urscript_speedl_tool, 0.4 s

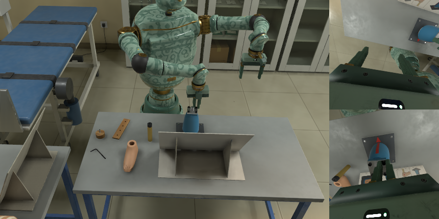R 182 965 1238, 1 100 -1, 100 -1 5, 11. L 449 805 1289, 0 100 -1, -100 0 3, 85. Base. Camera 1868, 1 62 78, 100 -1 0

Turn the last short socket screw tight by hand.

speedl(in_tool([-0.001, 0.000, -0.031, 0.00, 0.00, 0.02]), a=5) # right
rq_move(201) # right
speedl(in_tool([0.000, 0.000, 0.000, 0.00, 0.00, 0.00]), a=5) # left
rq_move(58) # left
set_base([0.000, 0.000, 0.000])
